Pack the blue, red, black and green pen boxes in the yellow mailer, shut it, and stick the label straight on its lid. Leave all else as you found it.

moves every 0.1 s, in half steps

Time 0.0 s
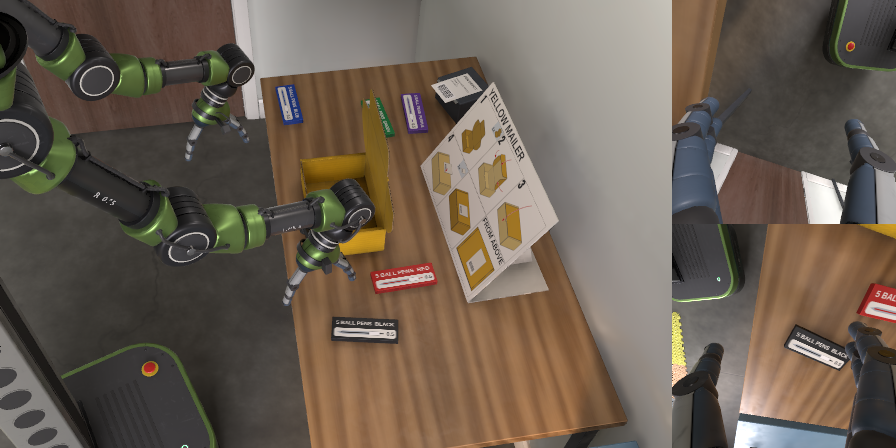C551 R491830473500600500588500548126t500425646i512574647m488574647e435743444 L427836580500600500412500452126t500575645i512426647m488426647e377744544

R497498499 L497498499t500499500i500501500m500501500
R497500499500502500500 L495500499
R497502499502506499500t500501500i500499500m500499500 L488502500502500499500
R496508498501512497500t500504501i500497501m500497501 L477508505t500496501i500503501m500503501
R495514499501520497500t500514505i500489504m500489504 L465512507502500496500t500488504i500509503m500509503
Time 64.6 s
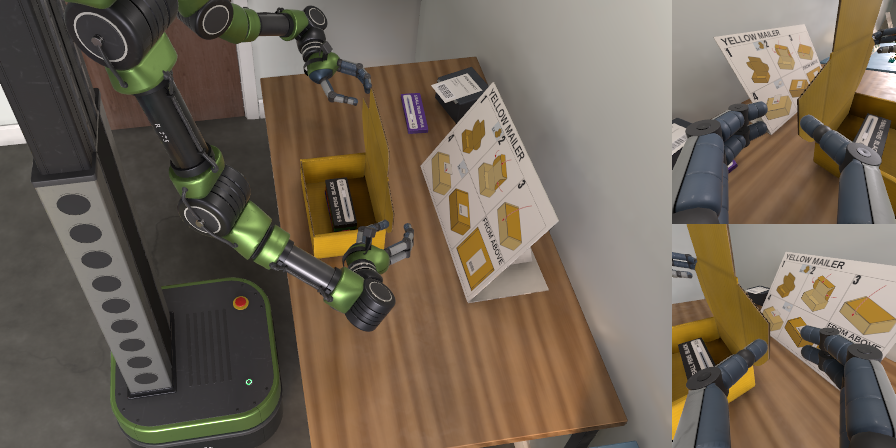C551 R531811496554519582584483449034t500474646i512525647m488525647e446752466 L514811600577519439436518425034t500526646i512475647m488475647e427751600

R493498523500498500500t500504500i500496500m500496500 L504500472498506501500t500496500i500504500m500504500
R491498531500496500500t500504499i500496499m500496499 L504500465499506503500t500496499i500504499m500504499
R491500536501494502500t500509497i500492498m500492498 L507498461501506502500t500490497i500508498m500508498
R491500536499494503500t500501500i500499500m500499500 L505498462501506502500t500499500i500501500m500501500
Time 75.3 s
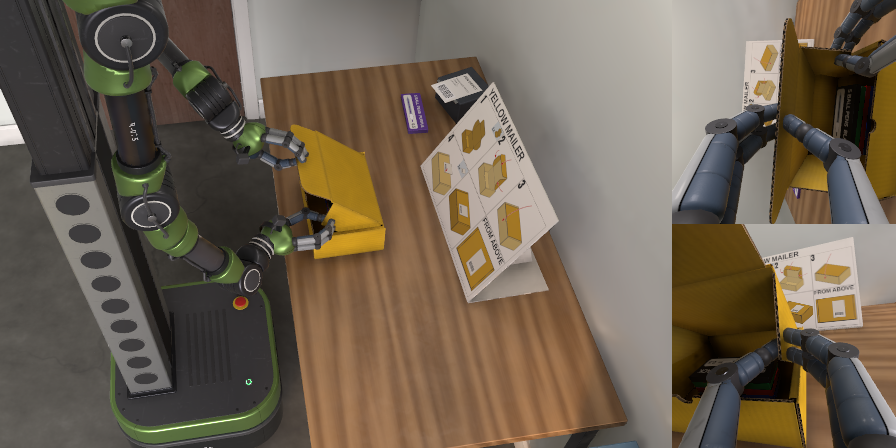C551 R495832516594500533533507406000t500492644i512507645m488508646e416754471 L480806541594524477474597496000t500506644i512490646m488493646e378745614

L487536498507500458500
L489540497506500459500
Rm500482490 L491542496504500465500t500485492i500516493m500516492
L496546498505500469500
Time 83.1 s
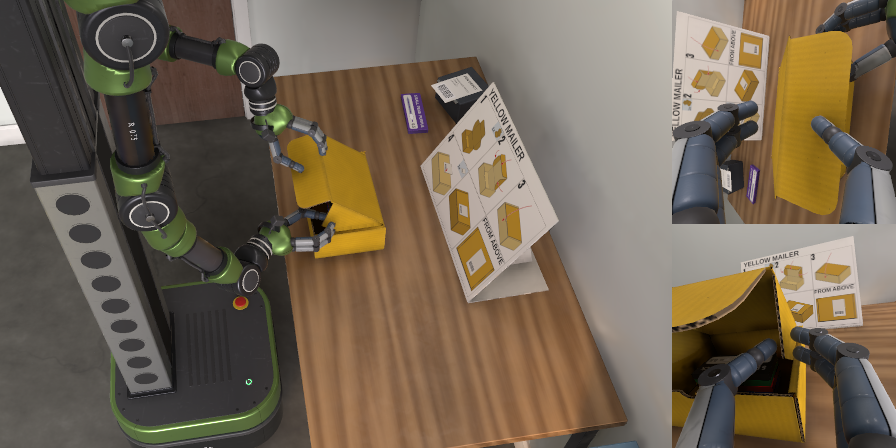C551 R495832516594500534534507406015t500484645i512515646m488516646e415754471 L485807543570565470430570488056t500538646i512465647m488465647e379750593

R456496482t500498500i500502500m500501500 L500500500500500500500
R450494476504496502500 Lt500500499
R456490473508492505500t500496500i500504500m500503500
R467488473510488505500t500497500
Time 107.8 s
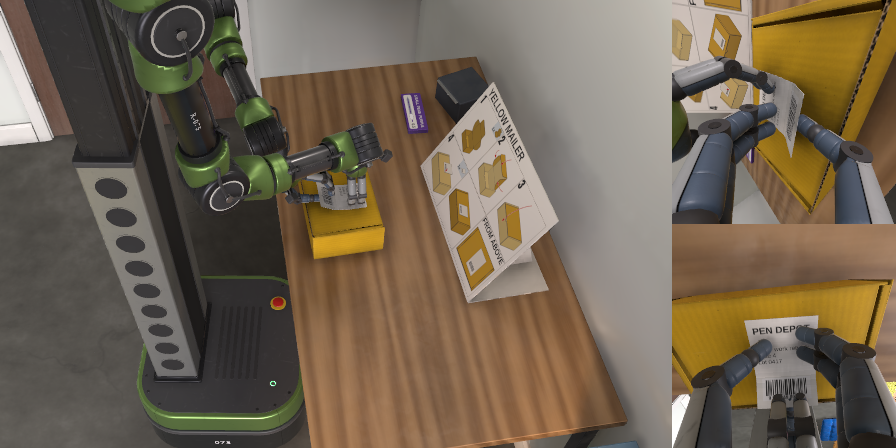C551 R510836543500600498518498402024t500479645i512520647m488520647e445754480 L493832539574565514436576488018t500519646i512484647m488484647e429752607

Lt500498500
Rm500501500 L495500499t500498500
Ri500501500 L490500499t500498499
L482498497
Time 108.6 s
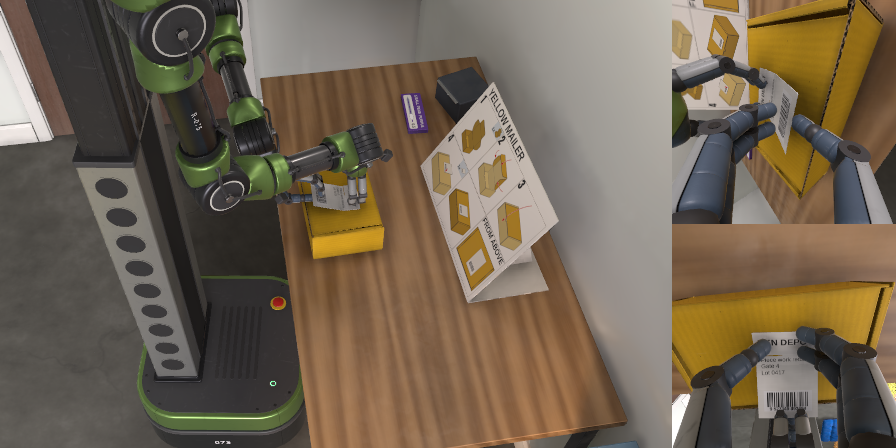C551 R510836543500600499518499402026t500478645i512521646m488521647e445755480 L486831538574565514436576488016t500517645i512484647m488484647e431752609

R497512495 L441480515t500503500i500497500m500497500
R492512495 L447478539i500498500
R487512494 L455478560t500505501i500496500m500496500
R475512494 L464478580
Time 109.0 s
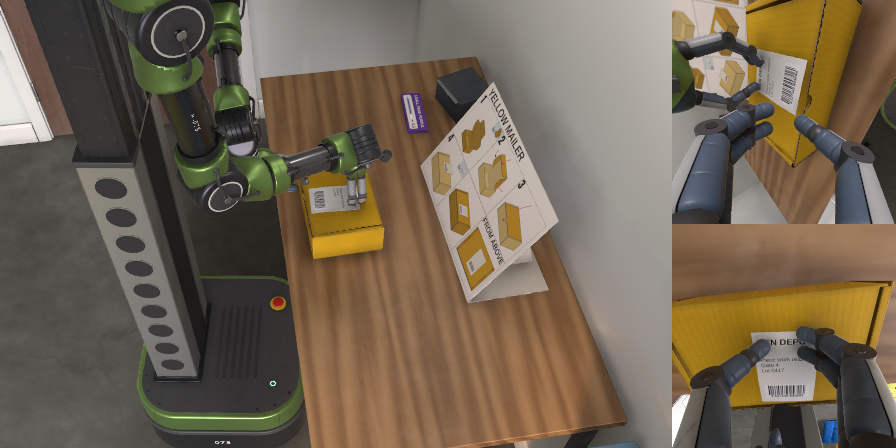C551 R510836543501600499518499402027t500477646i512521647m488521647e444755480 L477828543574565514436576488021t500520645i512481647m488481647e433749618

R462512491t500496502 L473478594t500504500i500496500m500496500
R451512488 L480478601t500504500i500496500m500496500
R447512485 L487480606i500496500
R445512487t500497502 L490480607t500504500i500495500m500495500
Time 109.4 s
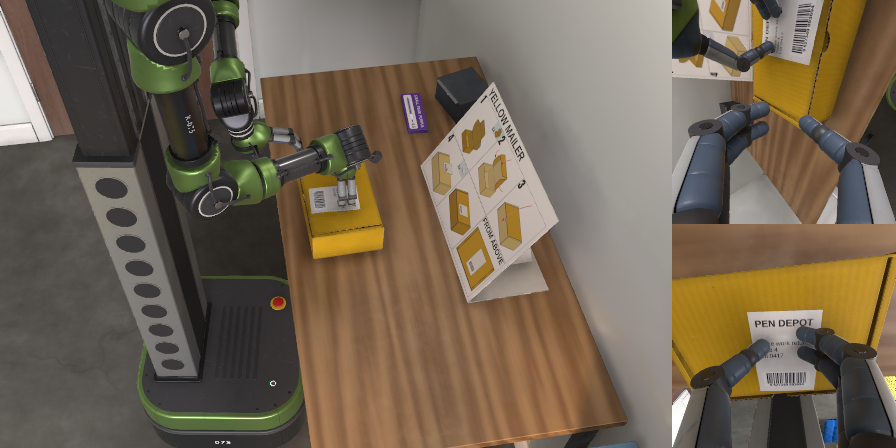C551 R504836542501600499518499402028t500476646i512521647m488521647e440755477 L474824563574566514435575488031t500525645i512476647m488477647e431742634

R447510485t500498501 L492482603t500504500
R447512485 L495484587t500504500i500496500m500496500
R450510486t500499501 L497488568i500498500
R457510486 L496492540
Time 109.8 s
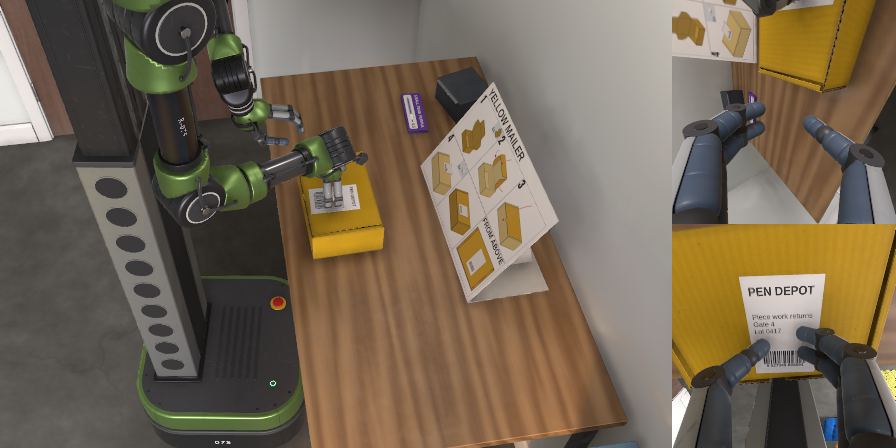C551 R496836541501600499518499402027t500477646i512521647m488521647e434755473 L473822578574566514435575488040t500529646i512472647m488472647e424732645

R465508488t500499500 L497496518
R479508489t500499500 L500498504
R494508494
R512508497
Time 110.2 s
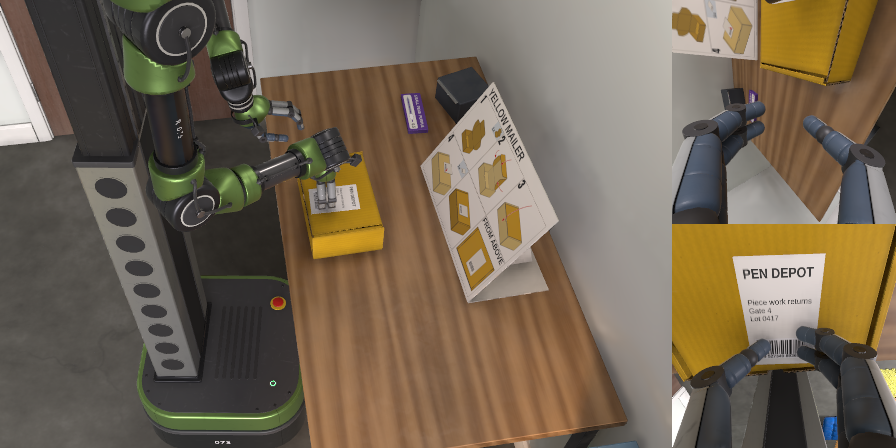C551 R493836540501600499518499402027t500477646i512521647m488521647e432755471 L473821579574566514436575488040t500529646i512472647m488472647e421731646

R529508501
R544506504t500500501
R553506506t500500501
R557506505
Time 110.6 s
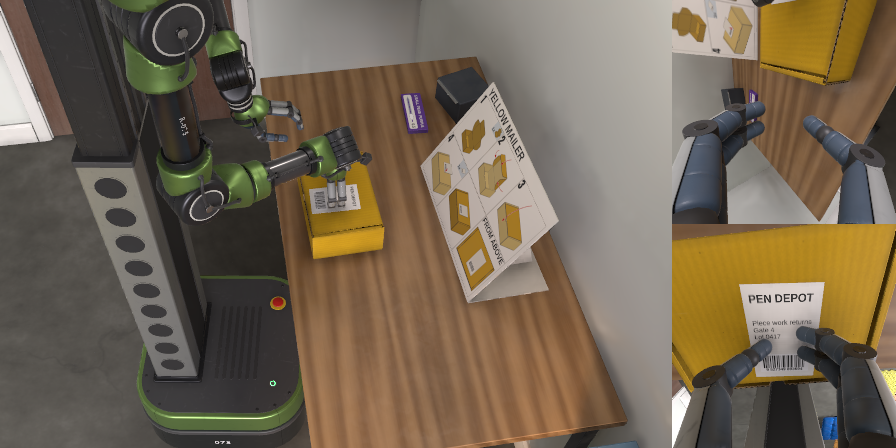C551 R500836541500600499518499402025t500479646i512521647m488521647e436755474 L472821579574565514436576488040t500529646i512472647m488472647e421731646

R558508507t500499500
R555508506
R553508506t500497501
R543508505
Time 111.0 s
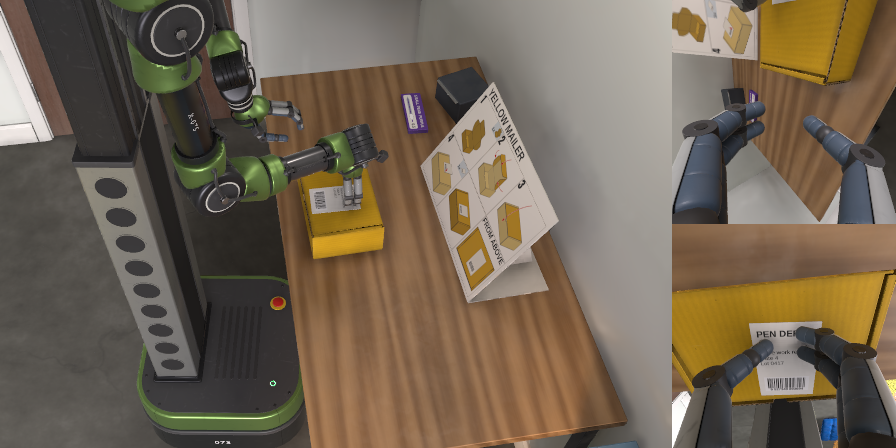C551 R509836543500600499518499402023t500480645i512520646m488521647e443755479 L472821579574566514436576488040t500529646i512472647m488472647e421731646

R532508502
R521508499t500496502
Rt500495502
hold
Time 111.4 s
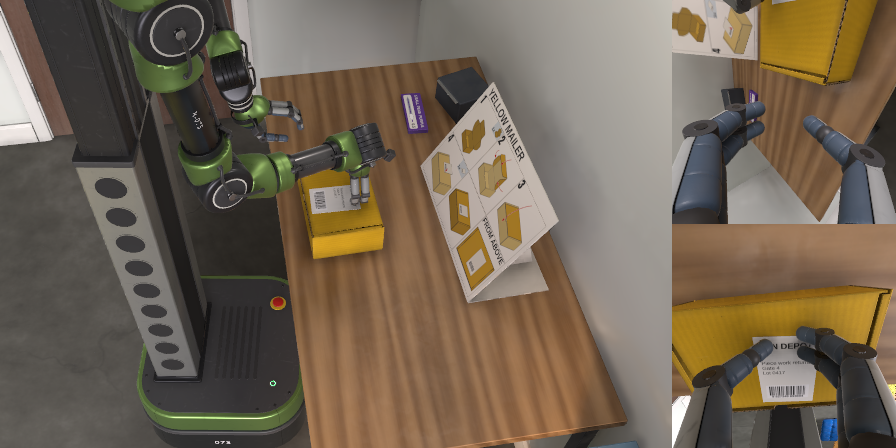C551 R512836543500600499518499402024t500480645i512521647m488521647e447754481 L473821579574566514436576488040t500529646i512472647m488472647e421731646

Rt500495502
Rt500495502
hold
Rt500494502
hold
L502500499
Rt500494502 L503500498
hold
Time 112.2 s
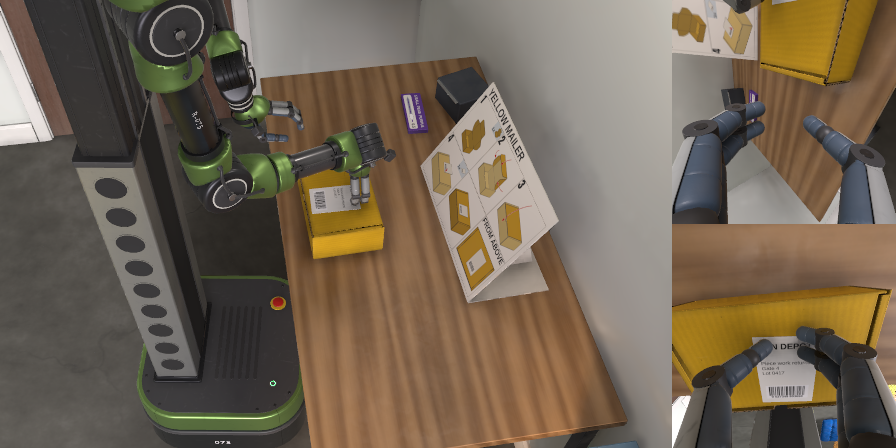C551 R512836543500600499518499402025t500479645i512521647m488521647e447754481 L473821579574566514436576488040t500529646i512472647m488472647e420731646

Rt500493502
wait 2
R501502497
R501492497t500492502
R502476492499500498500 L500500500
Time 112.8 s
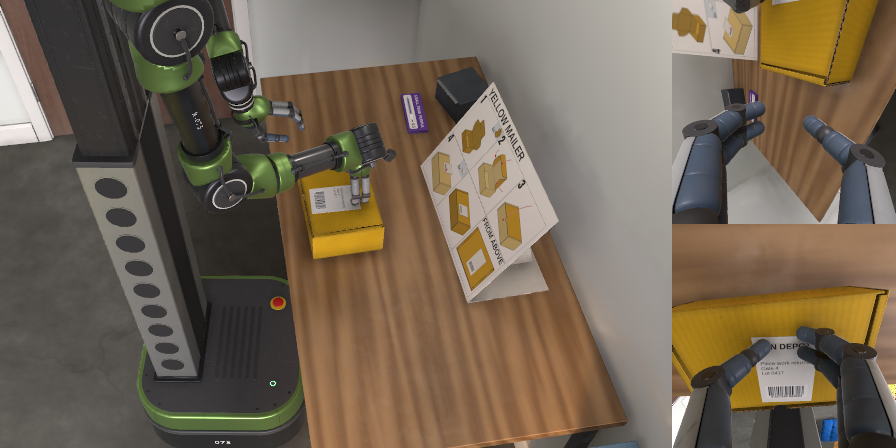C551 R512836543500600499518499402026t500477646i512521647m488521647e446754481 L473821579574566514436576488040t500529646i512472647m488472647e420731646

R502458485498500497500t500492501i500503500m500503500
R504442467499500491500t500500499
R505434450502500487500i500505500m500505500
R508430432503500482500t500500499i500506500m500506500
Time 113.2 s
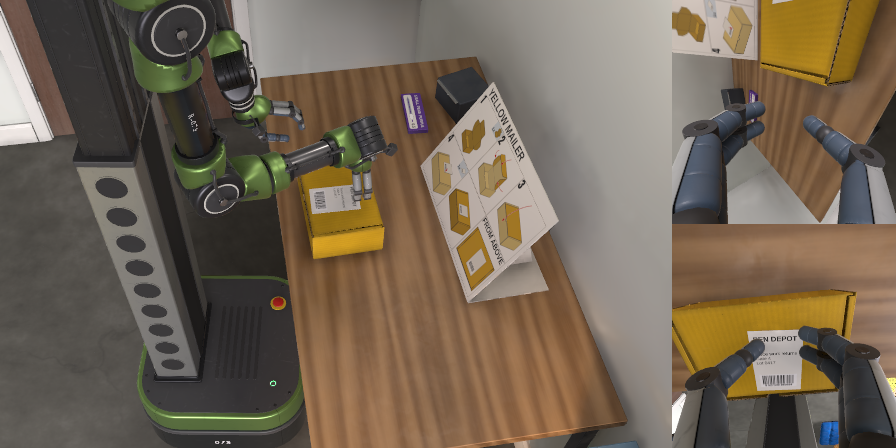C551 R513827539505600499518498402035t500471646i512524647m488524647e442755478 L473821579574566514436575488040t500529646i512472647m488472647e420731646

R509432422504500479500t500499499
R510436419504500479500t500495500i500506500m500506500
R509444427503500482500t500497500i500503500m500503500
R506458445501500486500t500496500i500504500m500504500
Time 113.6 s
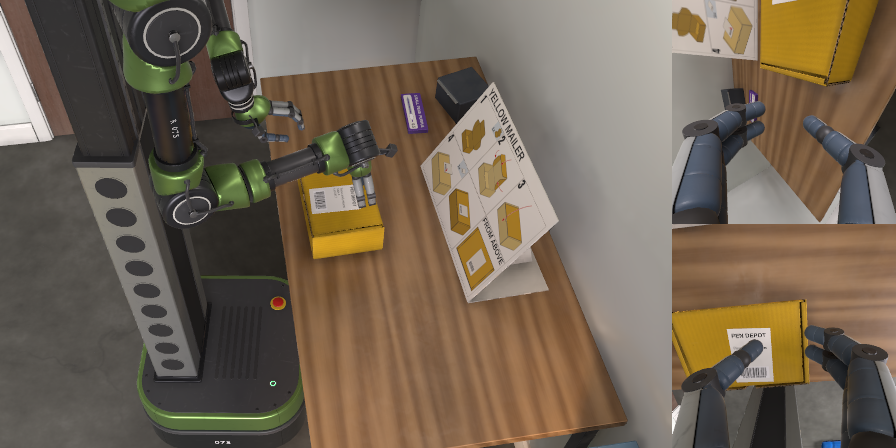C551 R515817527515599501518498402044t500469646i512530647m488530647e431755472 L473821579574566514436575488040t500529646i512472647m488472647e420731646

R505472462501500490500
R502484480
R501492490
hold
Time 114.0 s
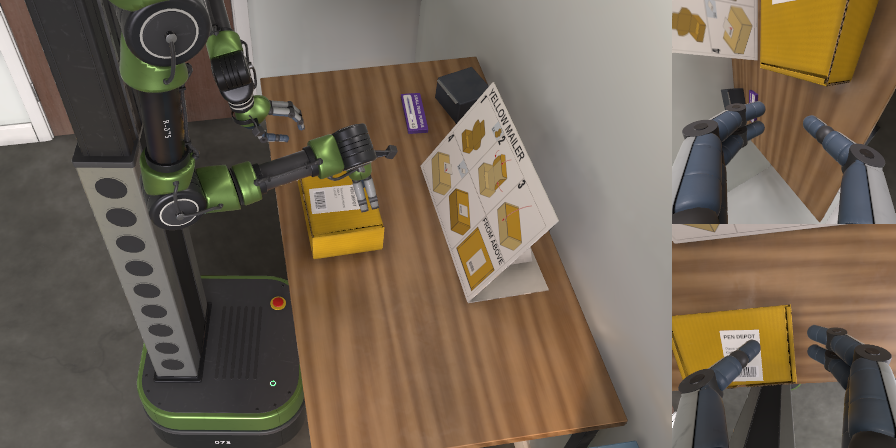C551 R516812521521598502518498402049t500466646i512532647m488532647e428754471 L473821579574566514436575488040t500529646i512472647m488472647e420731646

hold
hold
hold
hold
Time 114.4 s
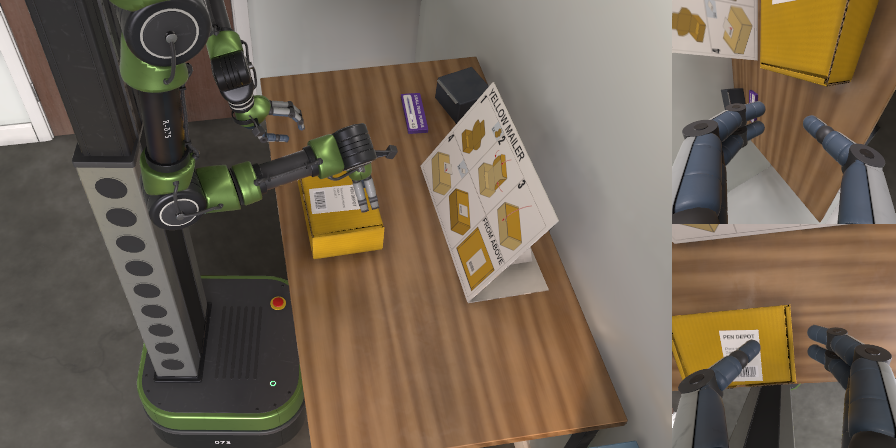C551 R516812521521598502518498402049t500466646i512532647m488533647e427754471 L473821579574566514436575488040t500529646i512472647m488472647e420731646

hold
hold
hold
hold
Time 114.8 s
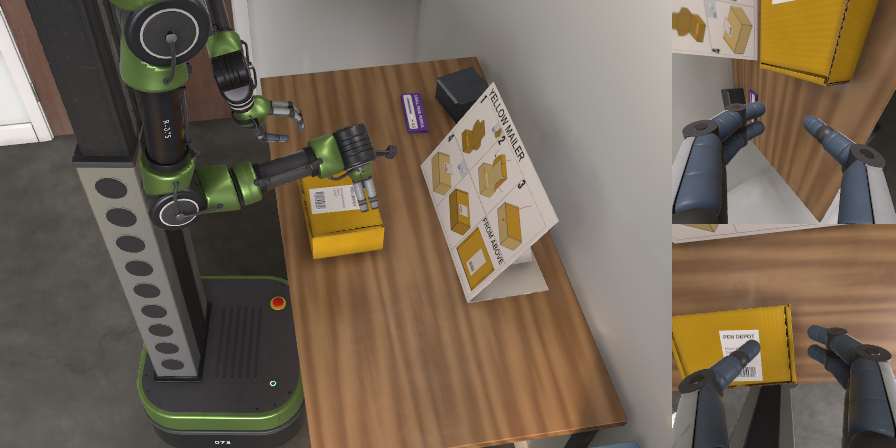C551 R516812521521598502518498402049t500466646i512532647m488533647e428754471 L473821579574566514436575488040t500529646i512472647m488472647e420731646

done
